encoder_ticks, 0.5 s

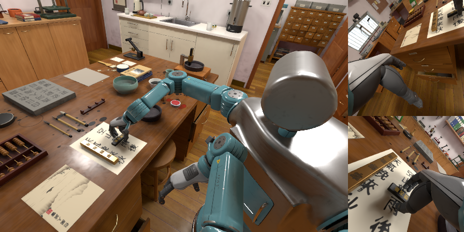R joints 96 66 -85 111 47 -87 92, 574 -390 14, 1 0 -100, 71 -70 0, 46, tips 15 16 124, 21 77 125, 4 77 125. L joints 106 4 -82 128 60 -116 114, 402 -26 92, 0 0 -100, -100 0 0, 96, tips 15 12 123, 21 -106 124, 4 -106 125. Torso joints 140. Camera 544 214 607, -28 -74 -61, -95 29 9
3135,2801,1085,3312,2578,1062,3092,46,15,16,124,21,77,125,4,77,125,3253,2092,1112,3501,2732,731,3347,96,15,12,123,21,-106,124,4,-106,125,140

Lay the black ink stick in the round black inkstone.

3138,2802,1088,3316,2581,1055,3089,32,15,23,124,21,69,125,4,69,125,3253,2092,1113,3502,2733,731,3347,96,15,12,123,21,-106,124,4,-106,125,139
